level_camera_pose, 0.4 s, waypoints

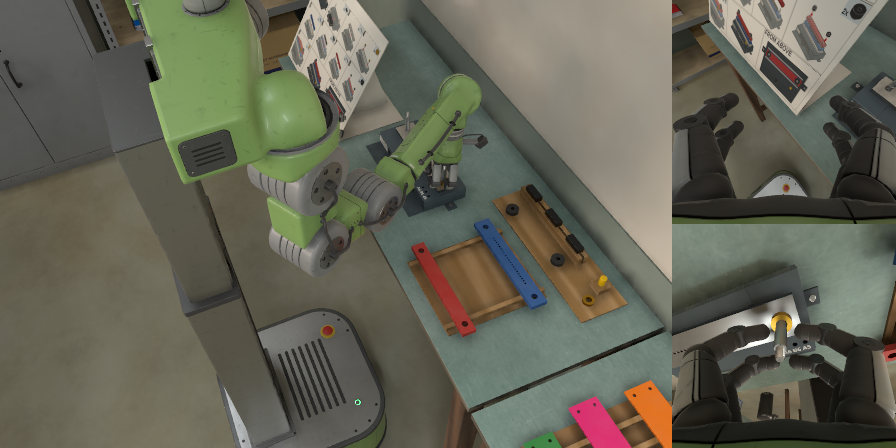R 150 1089 986, -14 99 0, 6 0 -100, 24, tips 18 -21 131, 18 18 130, -18 13 128, -18 -12 128. L -127 1044 1159, 25 62 75, 95 0 -32, 101, tips 18 59 146, 18 -58 147, -18 -58 146, -18 59 147. Base. Camera 1999, -6 78 62, 100 8 0
R538772496486599500506500400024t500500500i500500500m500500500r500500500 L468761540525562575595500468101t500500500i500500500m500500500r500500500 B500500500

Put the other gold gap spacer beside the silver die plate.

R543755490492600499506500400033t500497500i500506501m500510502r500490502 L468761540526561575595500468101
